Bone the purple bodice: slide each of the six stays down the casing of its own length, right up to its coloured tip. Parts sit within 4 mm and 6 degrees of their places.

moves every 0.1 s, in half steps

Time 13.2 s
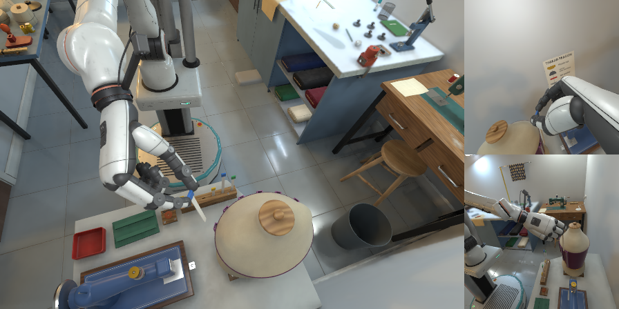C558 R487601289572566478472499404000t530554677i531588678m509562606r486557595l470554589e431548439

R528512489
R514508497
hold
hold
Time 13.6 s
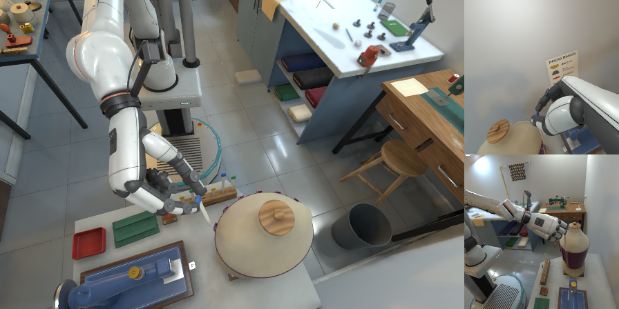C558 R489603288572566478473498404000t530554677i531588678m509562606r486557595l470554589e432549436

R498498502
hold
hold
R499498504
hold
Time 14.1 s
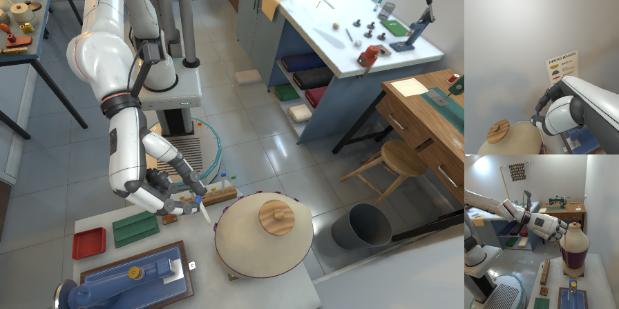C558 R489603288572566478473498404000t530554677i531588678m509562606r486557595l470554589e432549436

hold
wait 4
R505502505
R512506508
R514506507
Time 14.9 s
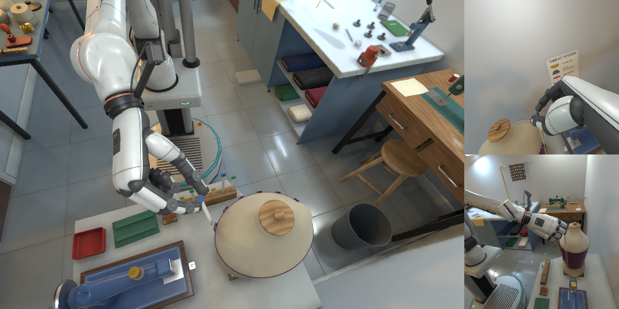C558 R491604289572566478473498404000t530554677i531588678m509562606r486557595l470554589e433549436

R509504504
R502504502
R500504500
R500504500
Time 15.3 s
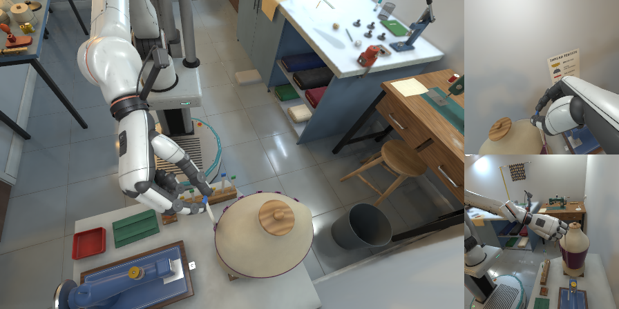C558 R492606289572566478473498404000t530554677i531588678m509562606r486557595l470554589e433549436

R500504500
R500506500
R500506500
R500504500
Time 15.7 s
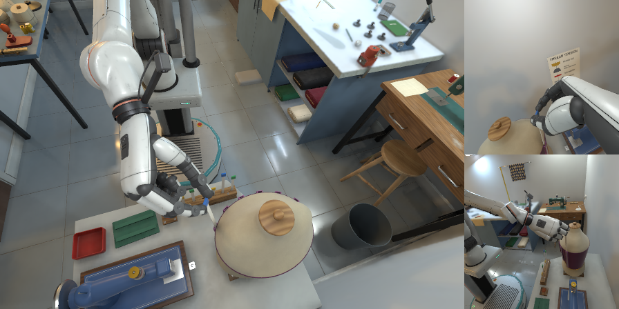C558 R493607288572566478473498404000t530554677i531588678m509562606r486557595l470554589e433549435

R500504500
R498504502
R499506504
hold
